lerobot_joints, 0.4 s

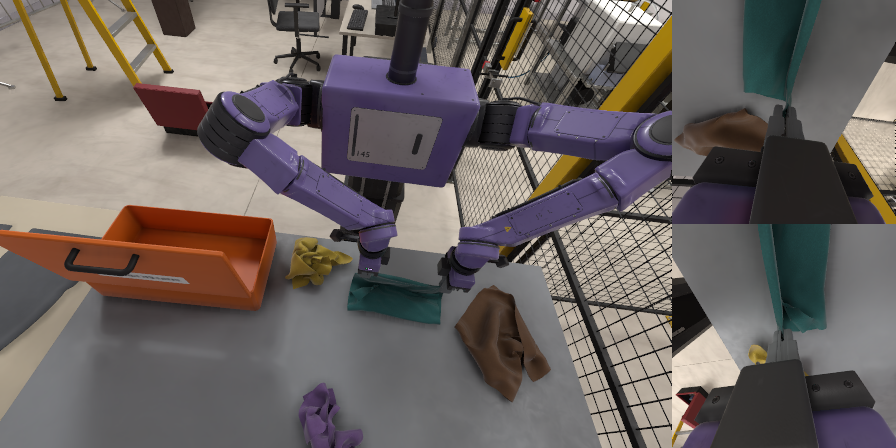R joints 114 10 52 119 -63 -59 22, 326 -9 937, -4 0 -100, 100 0 -4, 2. L joints 128 45 28 135 -75 -58 0, 334 202 937, -3 0 -100, -100 1 3, 6. Torso joints 836. Base. Camera 748 -62 1657, -62 -5 -78, -14 99 4
{"right_j1.pos": 114.2, "right_j2.pos": 10.0, "right_j3.pos": 52.3, "right_j4.pos": 119.1, "right_j5.pos": -63.4, "right_j6.pos": -58.6, "right_j7.pos": 21.9, "right_grip.pos": 2, "left_j1.pos": 128.4, "left_j2.pos": 45.1, "left_j3.pos": 28.2, "left_j4.pos": 135.4, "left_j5.pos": -74.7, "left_j6.pos": -58.2, "left_j7.pos": 0.2, "left_grip.pos": 7, "t1.pos": 836.3, "forward.pos": 0.0, "left.pos": 0.0, "turn_left.pos": 0.0}

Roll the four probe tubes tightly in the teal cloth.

{"right_j1.pos": 115.1, "right_j2.pos": 7.8, "right_j3.pos": 49.4, "right_j4.pos": 114.9, "right_j5.pos": -70.7, "right_j6.pos": -56.4, "right_j7.pos": 23.3, "right_grip.pos": 5, "left_j1.pos": 126.2, "left_j2.pos": 42.7, "left_j3.pos": 29.1, "left_j4.pos": 130.7, "left_j5.pos": -83.5, "left_j6.pos": -54.4, "left_j7.pos": 2.9, "left_grip.pos": 5, "t1.pos": 836.4, "forward.pos": 0.0, "left.pos": 0.0, "turn_left.pos": 0.0}
